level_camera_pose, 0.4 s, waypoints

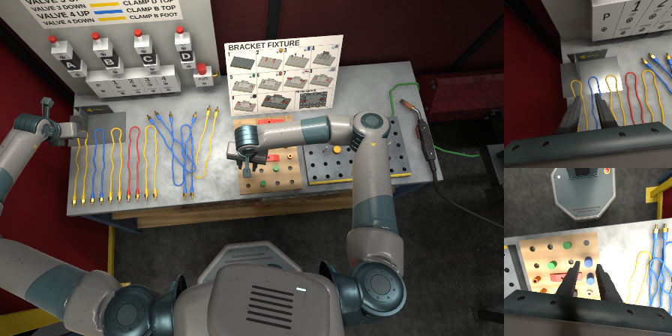R 0 1124 351, 0 100 0, -99 0 16, 39. L -611 1092 455, -3 95 31, 99 0 10, 34. Base. Camera 1199, 1 96 29, 100 -2 0
R500781338500600500401500516039 L347773364497595531599500510034 B500500500

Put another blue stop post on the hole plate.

R500783338500600500401500516039
